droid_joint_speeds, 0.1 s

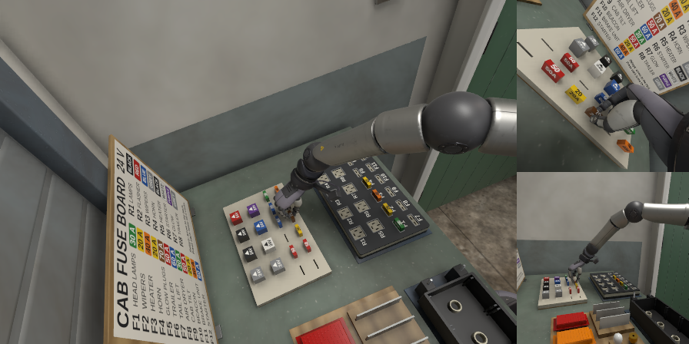R joints 103 34 -26 58 -99 38 80, 529 -496 40, 0 0 -100, 100 2 0, 0, tips 13 29 104, 13 47 106, 6 37 57, -8 34 52. Torso joints 824. Base. Camera 619 -99 737, -7 -64 -77, -93 32 -19

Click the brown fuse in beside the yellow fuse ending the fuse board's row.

[0.08, -0.01, -0.04, 0.06, -0.01, 0.01, -0.01, 1.00, 0.000, 0.000, 0.000, 0.000, 0.000, 0.000, 0.000, 0.000, 0.000, 0.000, 0.000, 0.000, 0.000, 0.000, 0.000, 0.00]
